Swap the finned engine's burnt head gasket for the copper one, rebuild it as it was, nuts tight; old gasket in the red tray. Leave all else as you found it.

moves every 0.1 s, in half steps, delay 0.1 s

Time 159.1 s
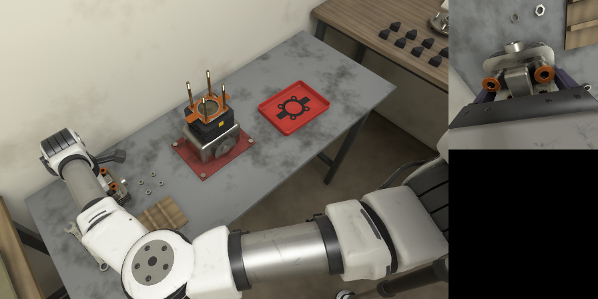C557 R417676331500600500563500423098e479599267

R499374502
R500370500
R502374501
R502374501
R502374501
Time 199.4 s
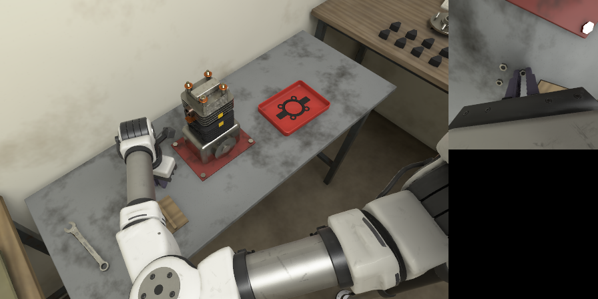C557 R451686343500600500596500470012e481604260

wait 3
R500480500
R500456500500496500500
R500428500500478500500
R503412500500456500500e497468487
R502396501500440500500
R500388500501434498500
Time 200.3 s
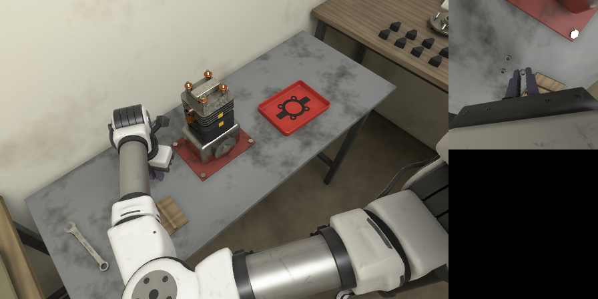C557 R451674343500600500599500485012e481599258

R500384500501434498500
R500384500501434498500
R502384501498432499500
R502384501498432499500
R508386509501428498500
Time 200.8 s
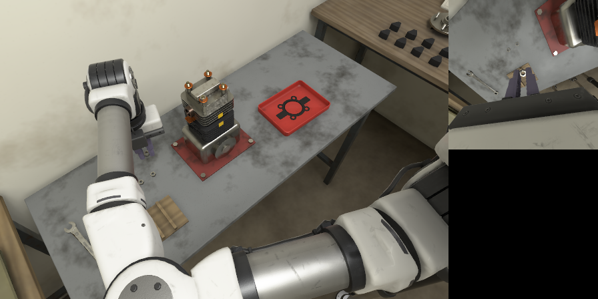C557 R451645343500600500591500542012e480586257

R516390518501422498500
R534406538501416498500e495452535
R550426559498412499500
R565456576498416499500
R571478583501422498500
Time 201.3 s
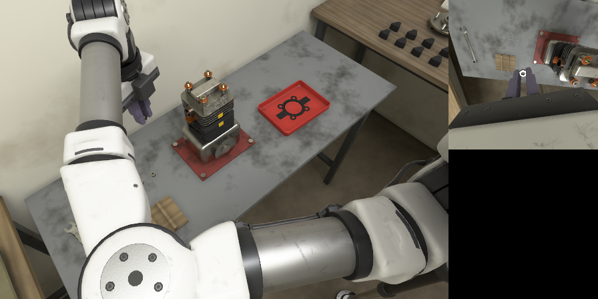C557 R458618352500600500536500593012e479570266

R576496587501426498500
R576500590501430498500
R576502590500432500500
R575502586501434498500
R566506577501440498500
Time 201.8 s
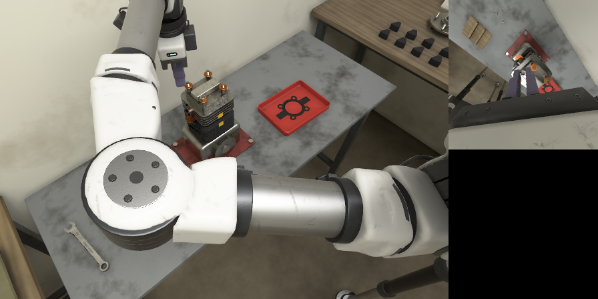C557 R477617374500600499475501597012e478565285

R554510564501450498500e505500563
R534522540500468500500
R516530518500484500500
R503530505
R500522500
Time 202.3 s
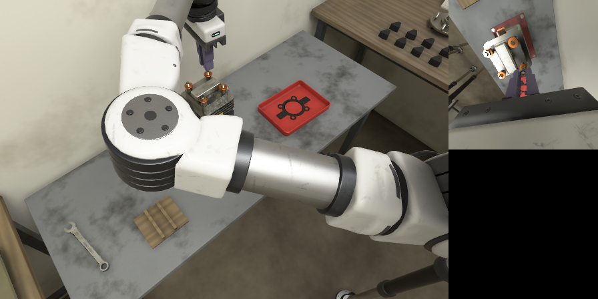C557 R487622385500600500446500584012e479567295

R500518500
R500516500
hold
hold
R498504499502544501500
